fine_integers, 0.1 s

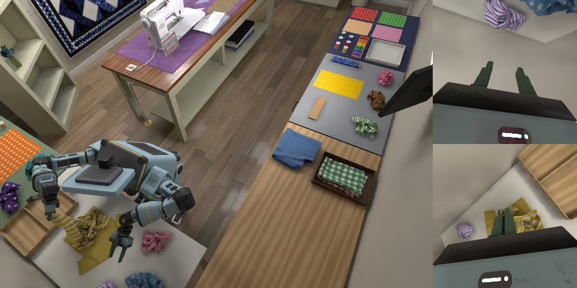R 550 -143 300, 59 -6 -80, -42 -88 -24, 2. L 532 310 253, 86 7 -51, -8 100 1, 50. Base. Camera 435 966 1576, -47 -32 -82, -47 88 -8
54964,-14282,30049,-27958,7443,-9391,249,53211,30958,25271,-776,20998,535,4992,0,0,0

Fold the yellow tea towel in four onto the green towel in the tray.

54163,-13630,33441,-27303,6958,-10400,1,53205,30965,25261,-775,20998,536,4992,1,-1,0
